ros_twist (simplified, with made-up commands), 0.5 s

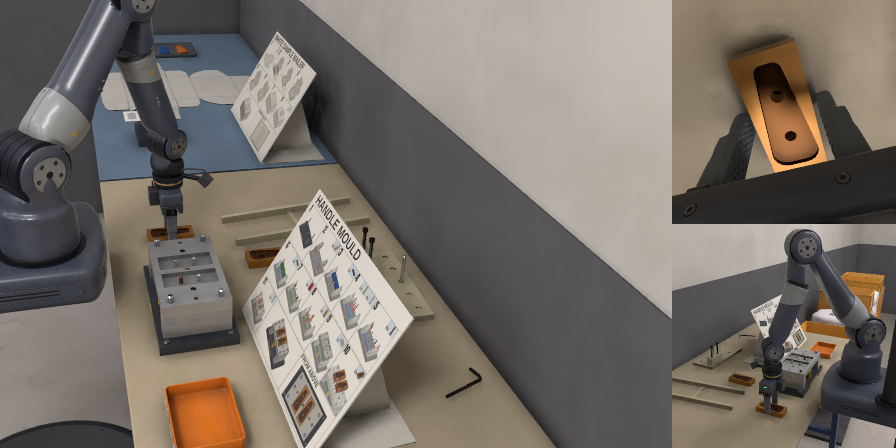R 327 187 23, 0 0 -100, 0 -100 0, 53. Base. Camera 159 -1294 899, 32 81 -49, 94 -32 7

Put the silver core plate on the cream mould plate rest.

twist: {linear: {x: -0.001, y: -0.093, z: 0.138}, angular: {x: 0.00, y: 0.00, z: 0.00}}
gripper: {position: 0.024}
cmd_vel: {linear: {x: 0.000, y: 0.000}, angular: {z: 0.000}}
